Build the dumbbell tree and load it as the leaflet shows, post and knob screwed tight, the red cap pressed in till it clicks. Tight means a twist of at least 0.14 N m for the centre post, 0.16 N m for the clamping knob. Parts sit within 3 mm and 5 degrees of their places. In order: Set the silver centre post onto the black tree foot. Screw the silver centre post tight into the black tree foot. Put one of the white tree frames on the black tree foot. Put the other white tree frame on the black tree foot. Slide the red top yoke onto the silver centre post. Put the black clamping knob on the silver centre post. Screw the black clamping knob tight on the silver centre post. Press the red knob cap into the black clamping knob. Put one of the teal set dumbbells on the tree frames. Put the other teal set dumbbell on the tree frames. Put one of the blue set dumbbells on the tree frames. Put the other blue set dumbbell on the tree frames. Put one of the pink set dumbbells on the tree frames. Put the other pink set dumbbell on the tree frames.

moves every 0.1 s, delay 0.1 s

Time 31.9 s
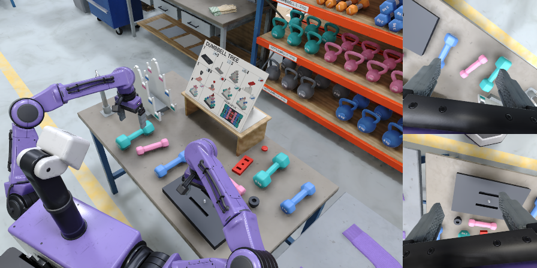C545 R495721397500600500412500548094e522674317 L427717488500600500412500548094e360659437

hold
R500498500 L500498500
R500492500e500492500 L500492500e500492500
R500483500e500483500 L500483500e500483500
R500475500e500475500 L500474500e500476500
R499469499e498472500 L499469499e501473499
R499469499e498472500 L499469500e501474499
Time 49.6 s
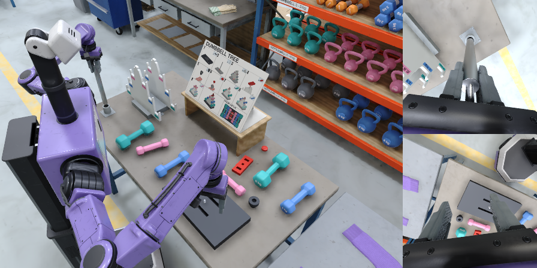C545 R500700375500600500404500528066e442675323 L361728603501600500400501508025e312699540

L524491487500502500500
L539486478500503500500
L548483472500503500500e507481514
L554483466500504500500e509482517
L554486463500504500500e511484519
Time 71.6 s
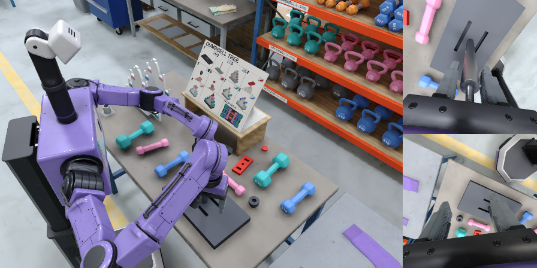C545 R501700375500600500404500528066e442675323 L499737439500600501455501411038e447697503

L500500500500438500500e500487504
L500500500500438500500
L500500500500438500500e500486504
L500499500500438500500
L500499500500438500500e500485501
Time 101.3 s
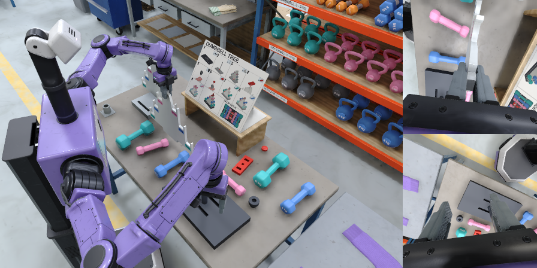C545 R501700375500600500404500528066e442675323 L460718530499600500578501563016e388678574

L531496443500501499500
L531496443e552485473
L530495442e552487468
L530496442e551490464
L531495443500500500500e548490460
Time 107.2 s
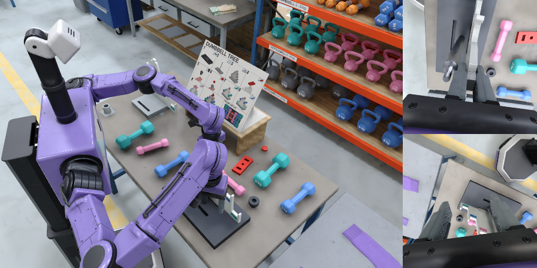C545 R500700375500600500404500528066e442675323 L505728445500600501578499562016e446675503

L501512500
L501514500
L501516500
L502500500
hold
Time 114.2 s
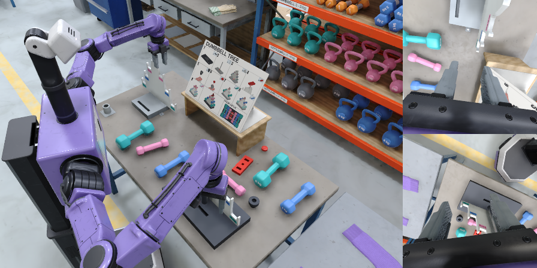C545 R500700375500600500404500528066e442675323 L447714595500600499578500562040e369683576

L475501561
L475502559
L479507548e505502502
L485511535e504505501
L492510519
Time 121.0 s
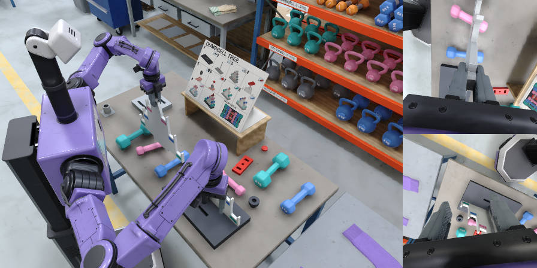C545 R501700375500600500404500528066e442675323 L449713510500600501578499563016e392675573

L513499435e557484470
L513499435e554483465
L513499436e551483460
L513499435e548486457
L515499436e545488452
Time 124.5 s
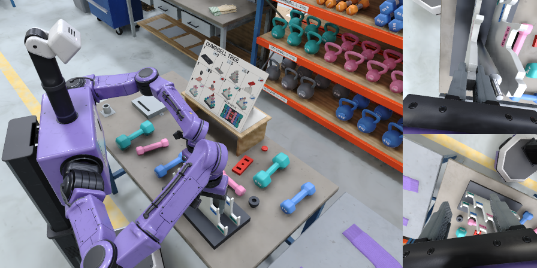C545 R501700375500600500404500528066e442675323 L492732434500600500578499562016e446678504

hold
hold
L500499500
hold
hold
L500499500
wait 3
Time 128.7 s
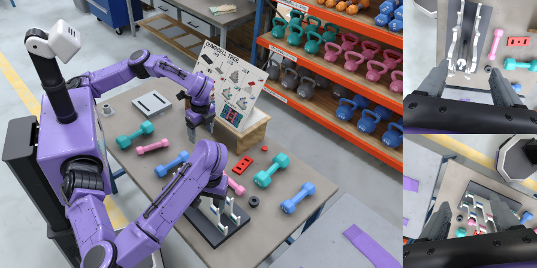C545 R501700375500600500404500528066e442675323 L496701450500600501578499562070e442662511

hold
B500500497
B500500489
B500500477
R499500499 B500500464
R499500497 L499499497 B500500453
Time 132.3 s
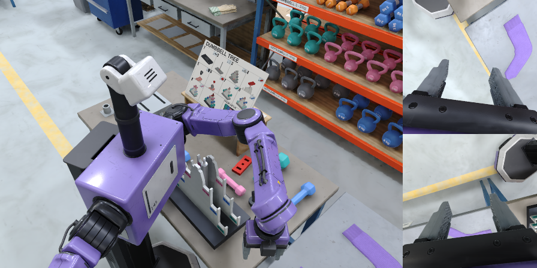C545 R488701279500600500446500584066e408675279 L534701338500600501600500495070e532662421

B502500505
B499500515
B499500529
R503500501 L503501501 B500500541
B500500552
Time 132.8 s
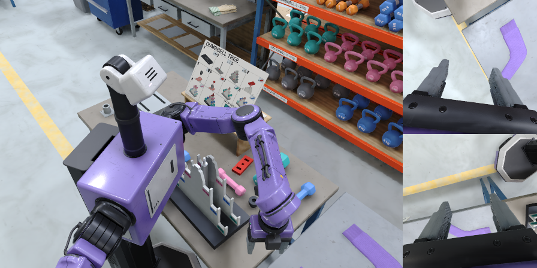C545 R495700282500600500441500581066e415675277 L537700344501600500600499500070e533662424

R504500501 L504501502 B500500560
B500500568
R499499502 B500500573
B500500577
L500500501 B500500579
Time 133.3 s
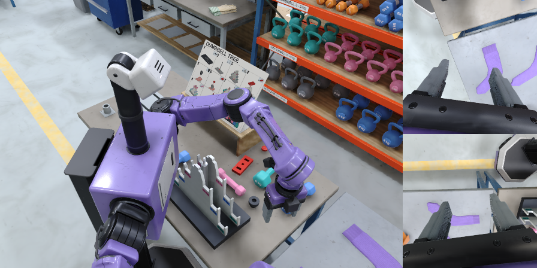C545 R525700300500600500424500565066e447675276 L551701370500600500597500524070e528662446

B500500579
B500500576
B500500572
B500500565
B500500557
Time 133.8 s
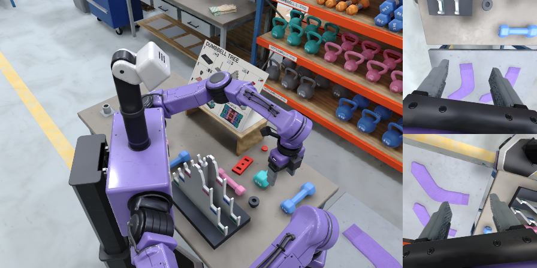C545 R553701329500600500409500541066e484675284 L558701404500600500586500550070e514662470

B500500547
R499500499 B500500537
L500500498 B500500525
R499500498 B500500512
R499500497 L499499497
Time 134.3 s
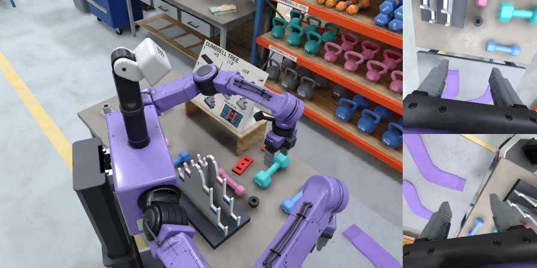C545 R563700347500600500404500528066e504675293 L558701421500600500578500562070e504662482

hold
R499500499
hold
hold
hold
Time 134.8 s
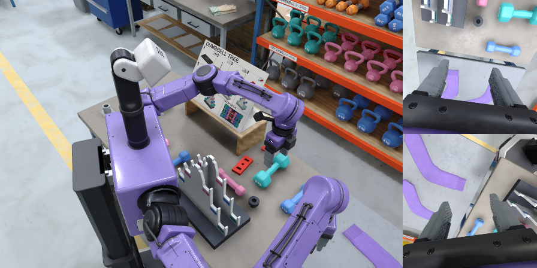C545 R563701346500600500404500528066e504675293 L558701420500600500578500562070e503662482

hold
L500500500
hold
hold
hold
R500503500 L500503500
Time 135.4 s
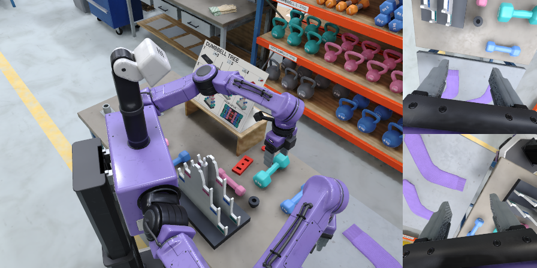C545 R563701346500600500404500528066e504675293 L558701421500600500578500562070e503662482

R500509500e500509500 L500509500e500509500
R500518500e500518500 L500518500e500518500
R500526500e500526500 L500526500e500525501
R500529500e499527499 L500529500e500526501
R500528500e499526499 L500528500e500526501
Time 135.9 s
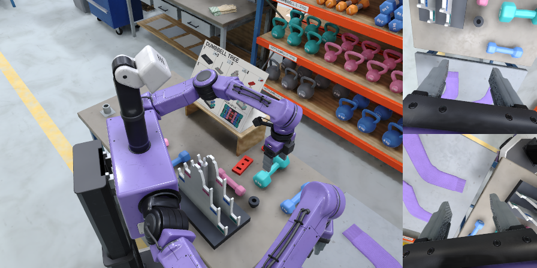C545 R563708346500600500404500528066e504680293 L558708420500600500578500562070e504667482

R500526500e500525500 L500526501e500526501
R500524500e500525500 L499524500e500525500
R500525500e500525500 L499524500e500525500
R500523500e500524500 L500523500e500524500
R500519501e501521501 L500519500e499521499
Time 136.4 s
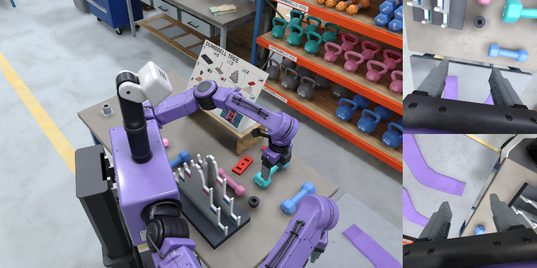C545 R563720346500600500404500528066e504692293 L558720420500600500578500562070e504679482

Re501514501 Le499514498
hold
R499500500
hold
hold
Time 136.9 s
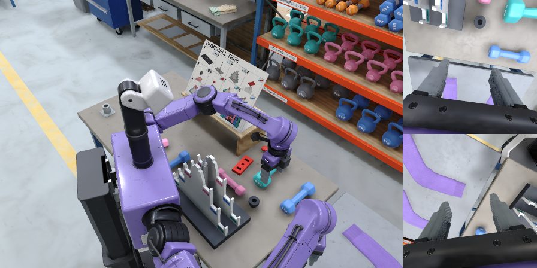C545 R563723346500600500404500528066e504698294 L558723420500600500578500562070e503685482

hold
L499507507500495499500
L497513514500490498500
L496519523500485496500
L495523528500482495500
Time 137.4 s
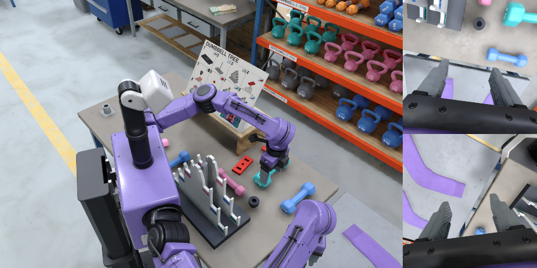C545 R563723346500600500404500528066e504698293 L557726423502600501573498568070e503685485

L494526531500479495500e491506538
L493527532500478495500e490508537
L494528533500478495500
L494528533500478494500
L494528532500479495500
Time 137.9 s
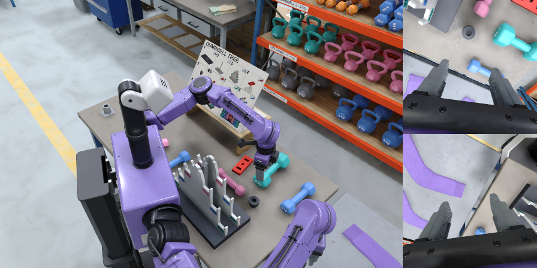C545 R563723346500600500404500528066e504698293 L555738437510599502547493588070e499687501

L494526531500479495500e487506527
L494525530500478495500e488507524
L494525529500478495500
L494525529500478494500
L494525530500479494500
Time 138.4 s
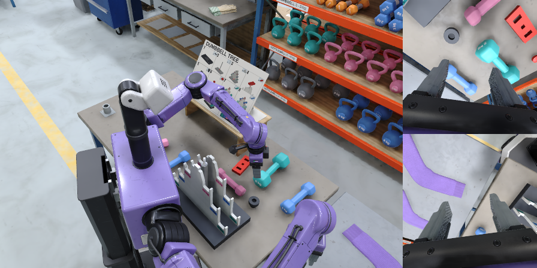C545 R563723346500600500404500528066e504698293 L553750451517598507514491599070e494690514

L493525530500479495500
L493525530500479495500e488507517
L494524530500478495500e489509516
L494524530500478495500
L494525531500478494500
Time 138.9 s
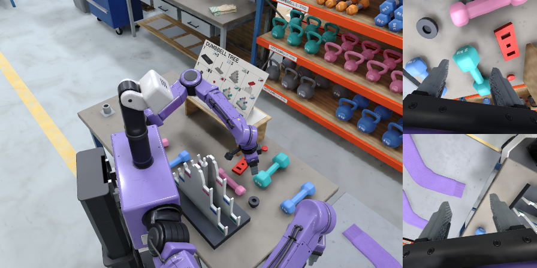C545 R563723346500600500404500528066e504698293 L550762465522597513479492597070e488692522

L493527532500478494500
L493528533500478494500
L493528534500479495500e489509512
L492527533500479495500e489511512
L492527532500479495500e490512511
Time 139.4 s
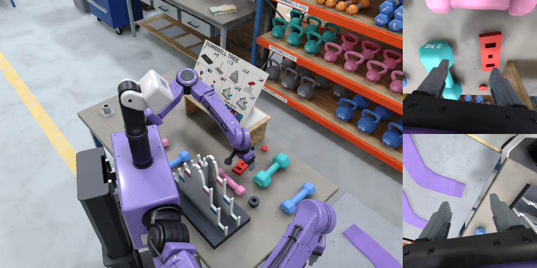C545 R562723346500600500404500528066e504698293 L548774480525595521447495584070e483695528

L493525529500478495500e493510508
L495524525501480495500e497511505
L499526522501486496500
L502529518
L502521512
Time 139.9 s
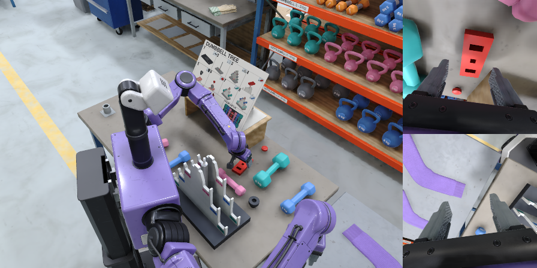C545 R562723346500600500404500528066e504698293 L546786492524593529424500566070e480700532

L501510506
hold
L500500500
hold
L500501500
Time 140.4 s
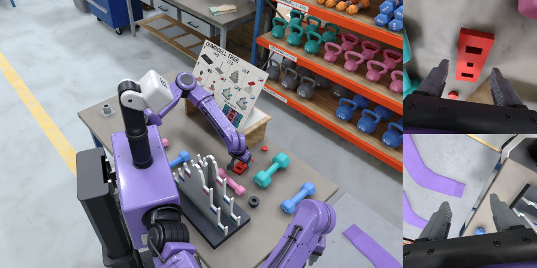C545 R562723346500600500404500528066e504698293 L546790494525593529424500565070e480703532

L501505501
L502509502499500500500
L503511502
L503511503
L502510503
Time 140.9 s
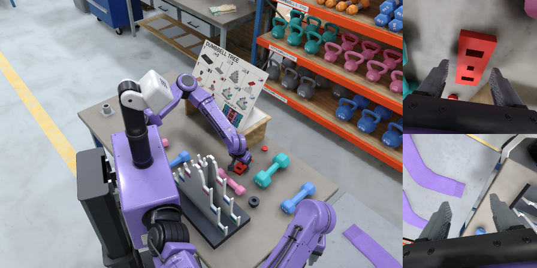C545 R563723346500600500404500528066e504698293 L547793495524593528424500565070e480704532

L502510503
hold
L501503501
hold
hold
hold
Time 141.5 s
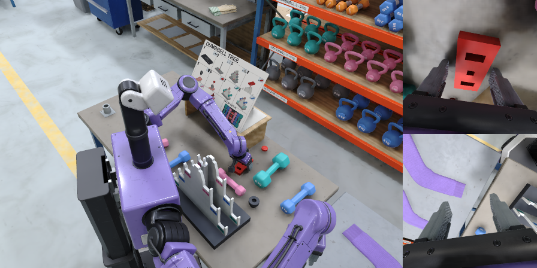C545 R563723346500600500404500528066e504698293 L548796496524593528424500565070e481706532

L500500500500500500462
hold
hold
hold
L500493499
L499480498e496493502
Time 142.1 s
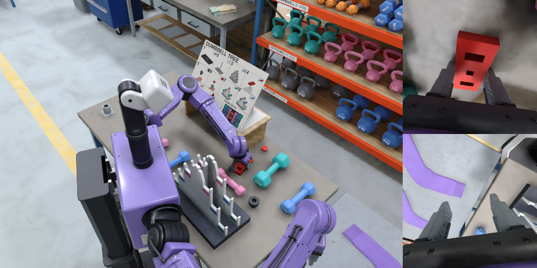C545 R563723346500600500404500528066e504698293 L548796496524593528424500565048e481706532

L499464492e494484502
L497452482500501500500e497478498
L496446473500502500500e500473494
L495443467501503500500e503470490
L495444466501503501500e504469487
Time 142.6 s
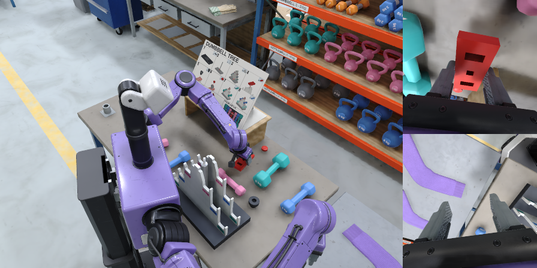C545 R563723346500600500404500528066e504698293 L547781490525593527425501566048e480698532

L495445465500503501500e504468485
L495445464500503501500e504468483
L495445464500503500500e504468481
L495444464500503500500e503468479
L494444464500503500500e501468478
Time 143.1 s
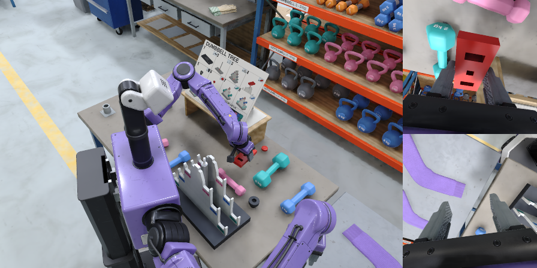C545 R563723346500600500404500528066e504698293 L545756475526593527428500570048e481684525

L492445464500503500500e499469477
L489446463500503500500e498469476
L485448463500503500500e495469475
L481449463500503501500e493469474
L475453464500503501500e489470476
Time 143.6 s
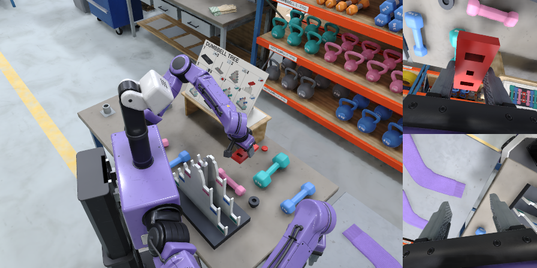C545 R563723346500600500404500528066e504698293 L540731458528593525432501573048e480670515

L466458465500503500500e485472479
L456467470500503500500e479474485
L447476476500503500500e475477491
L441486482500503501500e472481497
L437494487500503501500e471484501
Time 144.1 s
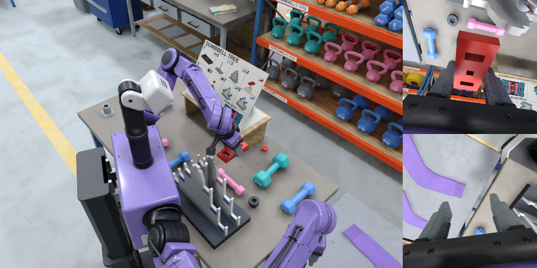C545 R563724346500600500404500528066e504698293 L524714444529593524436500576048e472658507

L443503491500502501500e475489503
L456512495500502501500e484494503
L472514497e492498502
L487510499
hold
